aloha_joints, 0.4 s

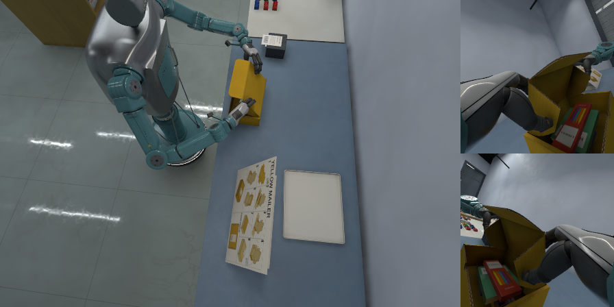R joints 28 41 -28 104 93 -29 -26, 531 -116 930, 25 69 -68, 67 39 64, 58, tips 15 11 125, 21 84 126, 5 83 125. L joints 34 32 -27 95 99 -41 -36, 545 89 931, 15 -72 -68, -60 48 -64, 59, tips 16 -10 124, 21 -85 126, 4 -83 125. Torso joints 278. Base. Camera 558 -739 1920, -7 35 -93, 99 12 -3
[0.588, 0.566, -0.470, 1.658, 1.729, -0.711, -0.635, 0.61, 0.016, -0.010, 0.124, 0.021, -0.085, 0.126, 0.004, -0.083, 0.125, 0.486, 0.708, -0.488, 1.823, 1.631, -0.509, -0.458, 0.60, 0.015, 0.011, 0.125, 0.021, 0.084, 0.126, 0.005, 0.083, 0.125, 0.278, 0.000, 0.000, 0.000]

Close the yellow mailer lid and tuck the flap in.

[0.461, 0.514, -0.395, 1.637, 1.816, -0.711, -0.923, 0.58, 0.016, -0.014, 0.124, 0.021, -0.084, 0.126, 0.004, -0.082, 0.125, 0.340, 0.634, -0.403, 1.800, 1.772, -0.497, -0.822, 0.42, 0.016, 0.017, 0.124, 0.021, 0.082, 0.126, 0.005, 0.081, 0.125, 0.278, 0.000, 0.000, 0.000]
